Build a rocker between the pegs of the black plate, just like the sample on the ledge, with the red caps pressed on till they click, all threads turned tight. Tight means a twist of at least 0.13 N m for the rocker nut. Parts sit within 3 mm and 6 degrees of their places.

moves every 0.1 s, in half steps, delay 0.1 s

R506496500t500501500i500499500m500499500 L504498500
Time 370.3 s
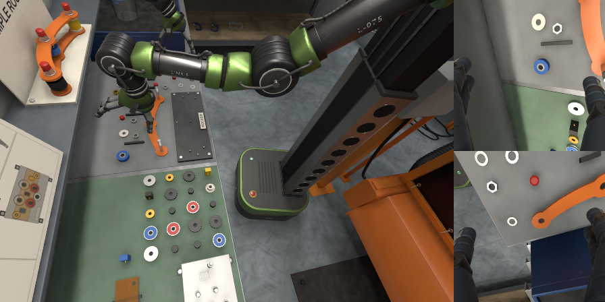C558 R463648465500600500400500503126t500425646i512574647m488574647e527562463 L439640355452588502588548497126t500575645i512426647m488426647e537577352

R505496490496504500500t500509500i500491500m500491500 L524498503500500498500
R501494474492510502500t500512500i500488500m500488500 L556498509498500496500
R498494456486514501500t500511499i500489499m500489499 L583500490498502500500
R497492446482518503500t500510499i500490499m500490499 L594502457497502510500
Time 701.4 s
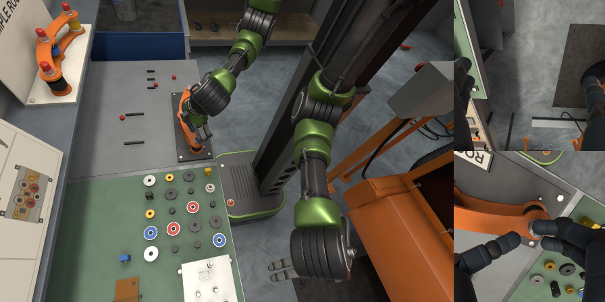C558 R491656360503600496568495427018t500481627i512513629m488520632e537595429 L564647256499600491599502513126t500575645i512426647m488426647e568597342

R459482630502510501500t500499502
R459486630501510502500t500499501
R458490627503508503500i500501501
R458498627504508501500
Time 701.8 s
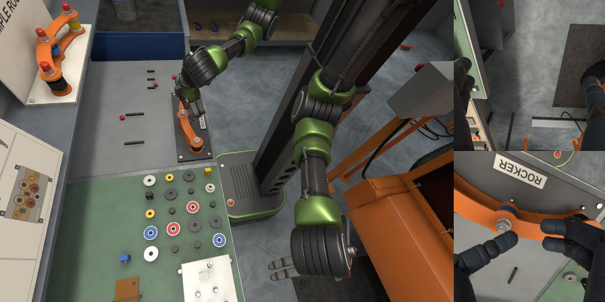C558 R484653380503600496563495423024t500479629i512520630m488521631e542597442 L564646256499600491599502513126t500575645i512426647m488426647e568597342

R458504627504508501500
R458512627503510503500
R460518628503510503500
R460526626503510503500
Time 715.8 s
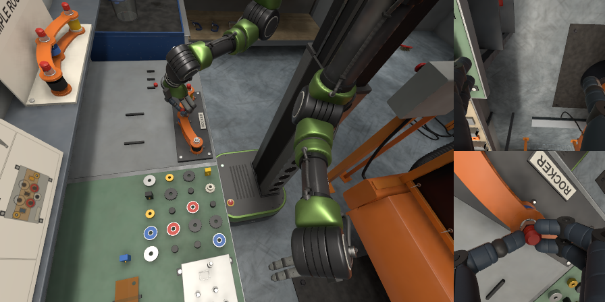C558 R477660386518598493583481447008t500488628i512514630m488513629e541597442 L564646256499600491599502513126t500575645i512426647m488426647e568597342

R501506504501500498500
R501500504t500504499i500493497m500494498
R501498504t500501499i500497499m500498499
R501496504t500499500i500501500m500501500
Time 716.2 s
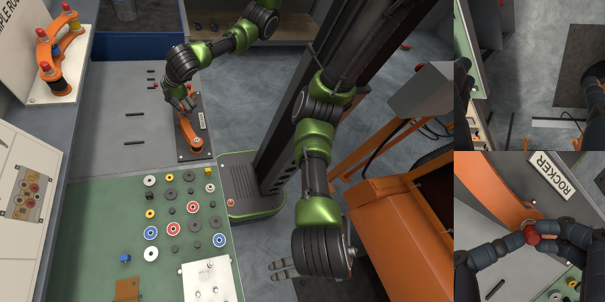C558 R477660386519598493583480448008t500488628i512514630m488513629e541597442 L564647256499600491599502513126t500575645i512426647m488426647e568597342

Rt500498500i500502500m500502500
R501498502t500496500i500503499m500503499
Rt500495500i500504499m500504499
Rt500493500i500506499m500506500
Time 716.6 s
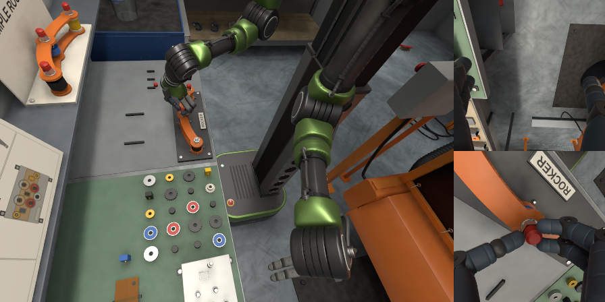C558 R477660387519598493583480447013t500486628i512516631m488515630e541597442 L564646256499600491599502513126t500575645i512426647m488426647e568597342

Rt500495501i500504500
R501496504i500501501m500502501
R497474512499498502500
R486454525499496502500m500500501
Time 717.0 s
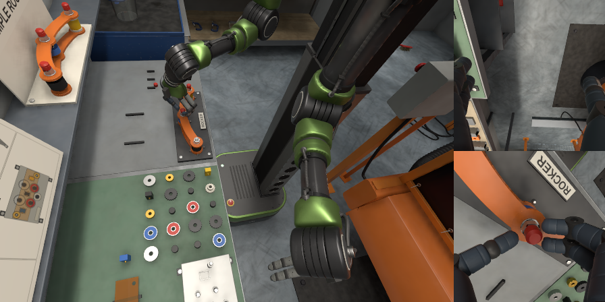C558 R476660387519598493583480447024t500480629i512521630m488520630e541597442 L564646256499600491599502513126t500575645i512426647m488426647e568597342

R466462552501492504500t500499500
R447488580503488505500
R437512598503480509500
R434524601502474513500
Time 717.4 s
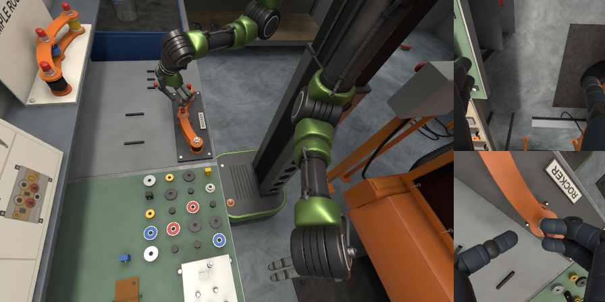C558 R471654395518598494585482451025t500479629i512520631m488520631e543597444 L564646256499600491599502513126t500575645i512426647m488426647e568597342

R434530601502472515500
R434532601502472515500
R434534601502474513500
R434534601502474513500
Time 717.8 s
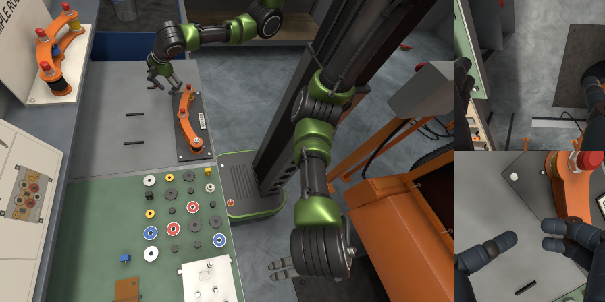C558 R458659413511599498593488466025t500479629i512520631m488520631e546597447 L564646256499600491599502513126t500575645i512426647m488426647e568597342

R433534599500476513500
R436532596500478515500
R446528584500480513500
R459522567501484511500
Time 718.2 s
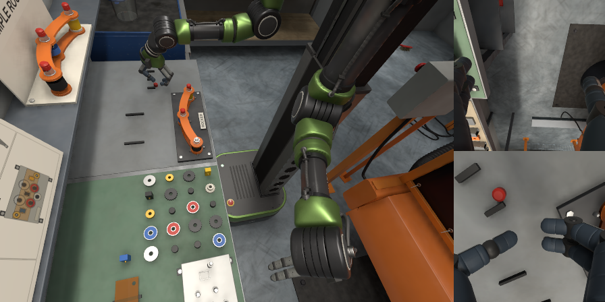C558 R446665431505600499598495480025t500479629i512520631m488520631e544597446 L564646256499600491599502513126t500575645i512426647m488426647e568597342

R475512541
hold
hold
hold
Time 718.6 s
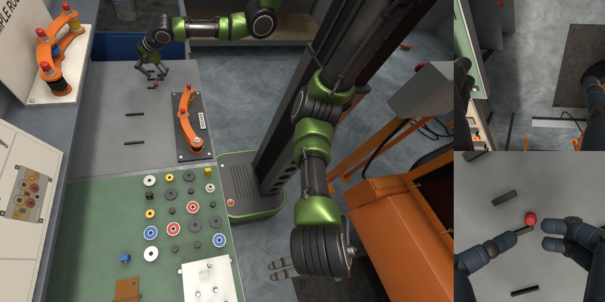C558 R440668440501600500599499487025t500479629i512520631m488520631e542597446 L564646256499600491599502513126t500575645i512426647m488426647e568597342

hold
hold
R502500501
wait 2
R502524499
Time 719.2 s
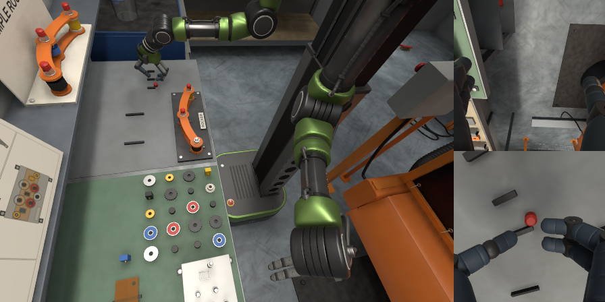C558 R440668439500600500599500487025t500479629i512520631m488520631e542597446 L564646256499600491599502513126t500575645i512426647m488426647e568597342

R502548499500498500500
R502556499
R502548501t500504500i500496500m500496500
R502528501t500505500i500495500m500495500
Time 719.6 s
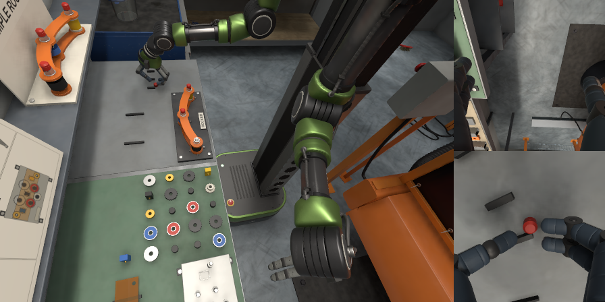C558 R440675439501600500599499488025t500479629i512520631m488520631e540597446 L564646256499600491599502513126t500575645i512426647m488426647e568597342

R502514501t500505500i500495500m500495500
Rt500505500i500495500m500495500
Rt500505500i500495500m500495500
Rt500505500i500495500m500495500
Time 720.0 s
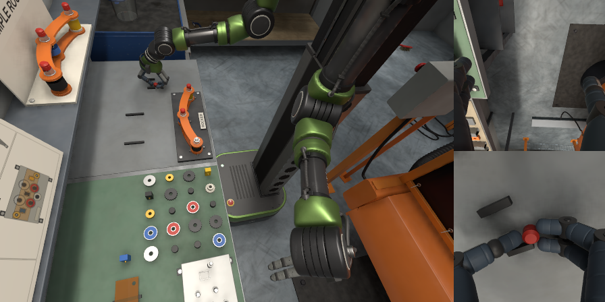C558 R440679439500600500599500488014t500484629i512515631m488515631e540597446 L564646256499600491599502513126t500575645i512426647m488426647e568597342

Rt500499500i500500499m500495500
Rt500502499i500498498m500499499
R502498501t500506496i500495497m500497497
R502488501t500508495i500494497m500496497
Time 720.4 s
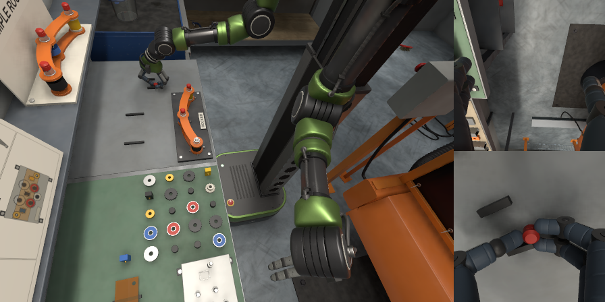C558 R440679439500600500599500488010t500485630i512514631m488511631e540597446 L564646256499600491599502513126t500575645i512426647m488426647e568597342

R502478501t500507496
R505472497i500493497
R509470490t500505498
R518466474498502499500
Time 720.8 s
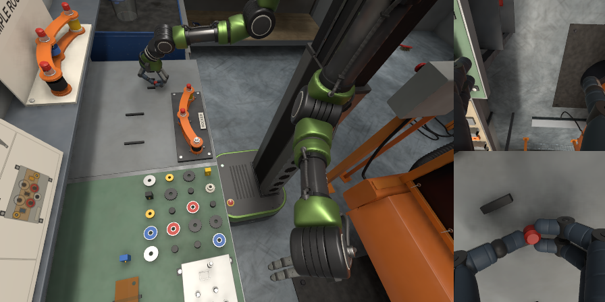C558 R440676439500600500599500488008t500488628i512514631m488512630e541597446 L564646256499600491599502513126t500575645i512426647m488426647e568597342

R528460456
R542452437499500498500
R550444423499500496500
R555440412i500492496m500494497
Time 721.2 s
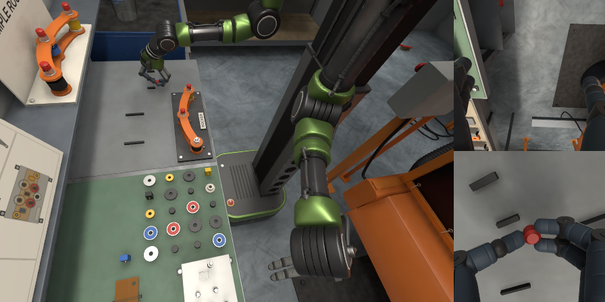C558 R444670433500600499599499487008t500488628i512514631m488512631e545597447 L564646256499600491599502513126t500575645i512426647m488426647e568597342

R557438408499500496500t500506497m500494496
R559442407499500496500t500507496i500491495m500493496
R559444407499500496500
R560452403499500496500t500507497
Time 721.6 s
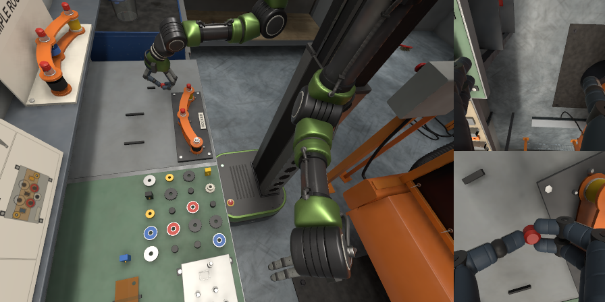C558 R454659417502600499599498488008t500488628i512513631m488512630e550597448 L564646256499600491599502513126t500575645i512426647m488426647e568597342

R563462402497500495500
R564472398497500495500
R566482399498500493500
R564492396
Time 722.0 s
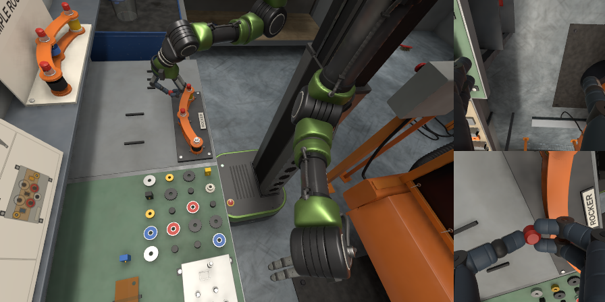C558 R466651397505600499599495487007t500488628i512513631m488512631e549597449 L564646256499600491599502513126t500575645i512426647m488426647e568597342

R564504396499500496500
R566514397499500496500
R566522399499500496500
R564524398497500495500
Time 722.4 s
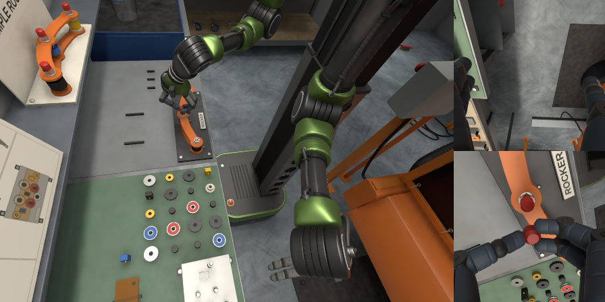C558 R478651378507600499599493487007t500488628i512513631m488512631e544597445 L564646256499600491599502513126t500575645i512426647m488426647e568597342

R562524404497500495500
R554520418
R542516437
R525510464499500498500
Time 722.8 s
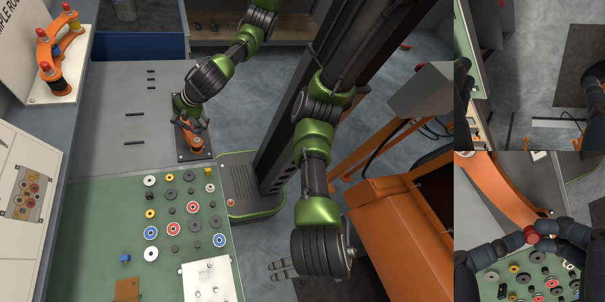C558 R489655360509600499599491487007t500488628i512513631m488512630e540596436 L564646256499600491599502513126t500575645i512426647m488426647e568597342

Rt500505499
Rt500503500i500493496m500495497
hold
Rt500504498
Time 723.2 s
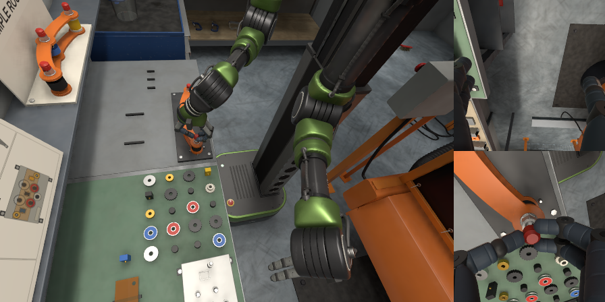C558 R492657355510599498599490487008t500487629i512513631m488511630e539596433 L564646256499600491599502513126t500575645i512426647m488426647e568597342

Rt500505498
hold
R501498502
hold
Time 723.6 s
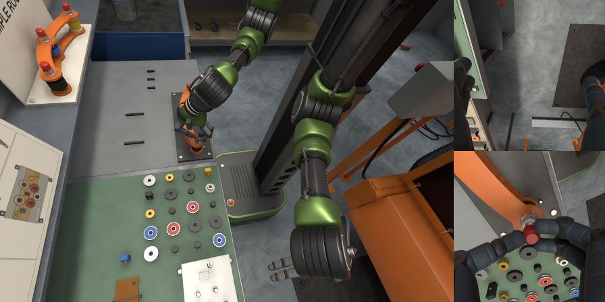C558 R492657355510599498599489487008t500487629i512513631m488512630e539596433 L564647256499600491599502513126t500575645i512426647m488426647e568597342

R501498504
hold
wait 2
R504502501507500498500
R504504501511500497500
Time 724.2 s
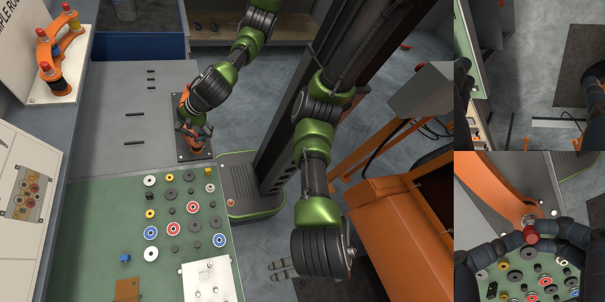C558 R491656356510599498599489487008t500487629i512513631m488512630e539596433 L564646256499600491599502513126t500575645i512426647m488426647e568597342

R504508501509500497500
R502510501
R501512502
R501512502501500498500
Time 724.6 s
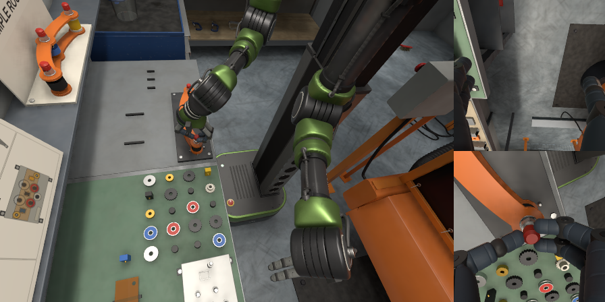C558 R492658355512599504598488487008t500487629i512513631m488512630e538595430 L564647256499600491599502513126t500575645i512426647m488426647e568597342

R501512502499500496500
R501512502500500494500
R501516502500500494500t500506497i500492495m500494497
R499518502500500494500
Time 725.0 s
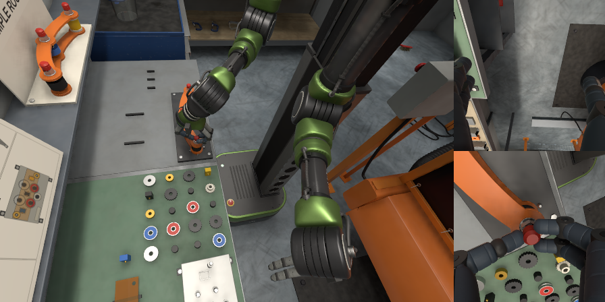C558 R492660355515599503598486487008t500487629i512513631m488511630e537595429 L564646256499600491599502513126t500575645i512426647m488426647e568597342

Rt500507496i500491495m500493497
R499512504i500491496
R501504504t500507497
R501498504t500505498i500493497m500495498
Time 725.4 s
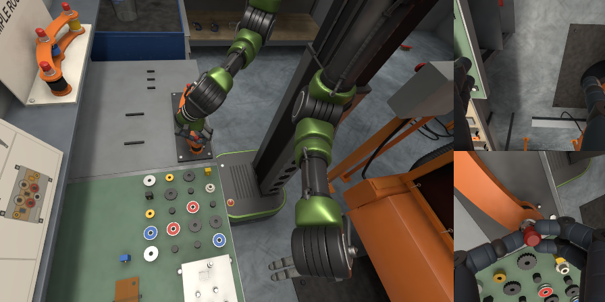C558 R492660355517598503598483487008t500487628i512514629m488511629e537595429 L564646256499600491599502513126t500575645i512426647m488426647e568597342

R501496504t500502499i500497499m500498499
R501496502t500499500i500501500m500501500
R501496502t500498500i500502500m500502500
Rt500497500i500503500m500503500
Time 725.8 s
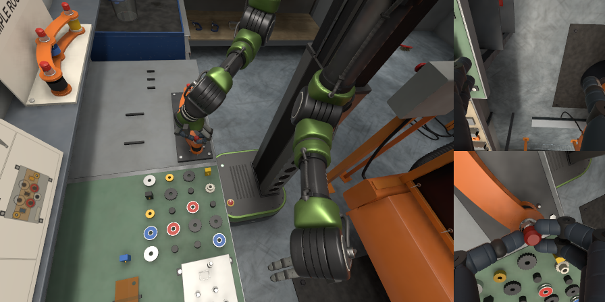C558 R492660355518598504598483487009t500487628i512514630m488512630e537595429 L564647256499600491599502513126t500575645i512426647m488426647e568597342

R501498502t500496500i500504500m500504500
Rt500494501i500505500m500507500
Ri500503500
R501494502t500496500i500503500m500505500
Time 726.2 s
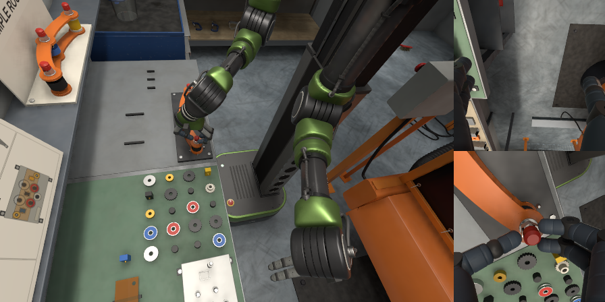C558 R492660356517598504598483487016t500483629i512518630m488515630e537595429 L564646256499600491599502513126t500575645i512426647m488426647e568597342

R507472504t500491500i500508500m500509500
R519450506
R548438512m500506500
R578440519i500503500
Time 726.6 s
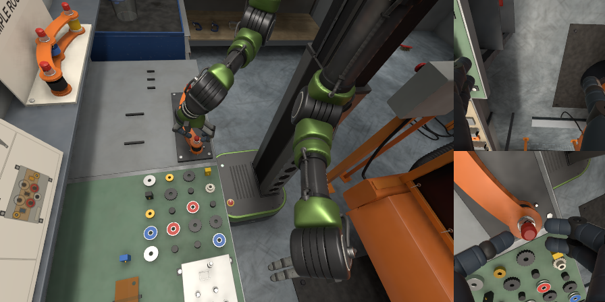C558 R493656356517598503598483487035t500473629i512525630m488525630e538595430 L564646256499600491599502513126t500575645i512426647m488426647e568597342

R596446522t500499500
R598450521
R584456519
R564466515
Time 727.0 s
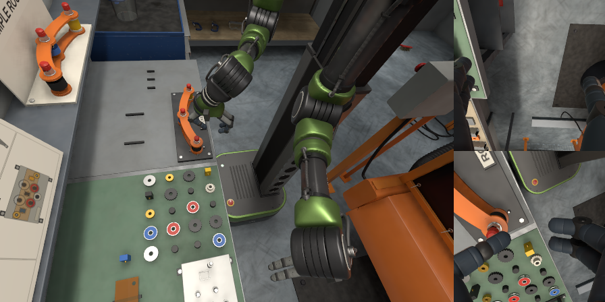C558 R508645359517599503598484487040t500471629i512528630m488528630e542597437 L564646256499600491599502513126t500575645i512426647m488426647e568597342

R539480509
hold
hold
hold
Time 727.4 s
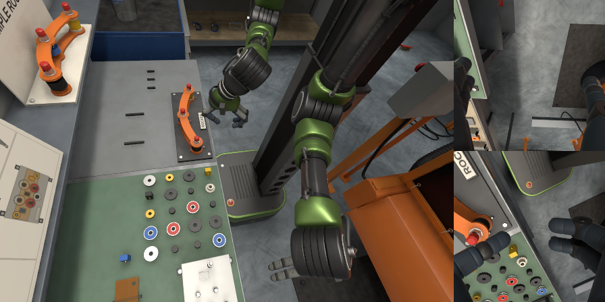C558 R516641361517598503598484487040t500471629i512528630m488528630e544597439 L564646256499600491599502513126t500575645i512426647m488426647e568597342

hold
hold
hold
hold
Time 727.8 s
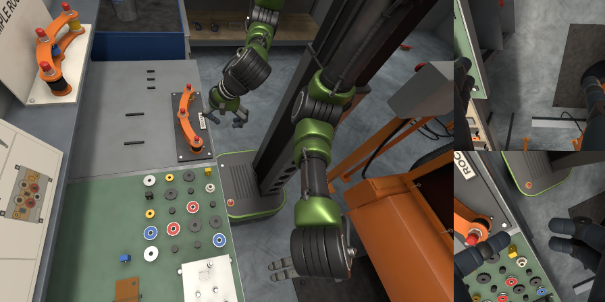C558 R516641360517598503598483487040t500471629i512528630m488528630e544597439 L564646256499600491599502513126t500575645i512426647m488426647e568597342

hold
hold
hold
hold
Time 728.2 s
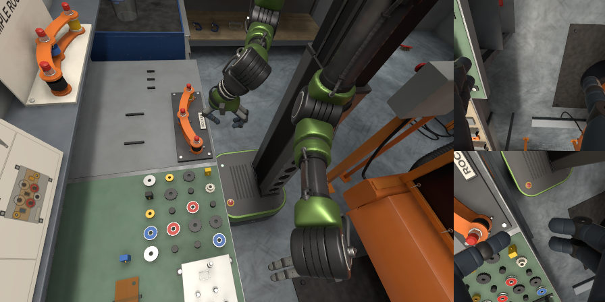C558 R516641360517598503598483487040t500471629i512528630m488528630e544597439 L564646256499600491599502513126t500575645i512426647m488426647e568597342

hold
hold
hold
hold
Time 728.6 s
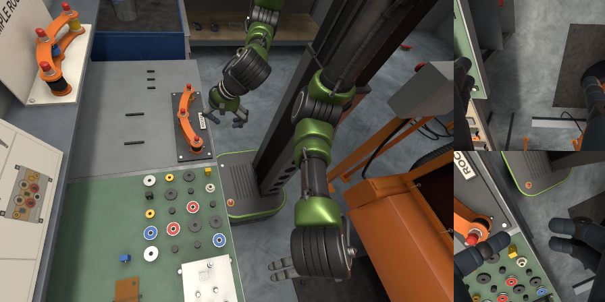C558 R516641360517598503598483487040t500471629i512528630m488528630e544597439 L564646256499600491599502513126t500575645i512426647m488426647e568597342

done
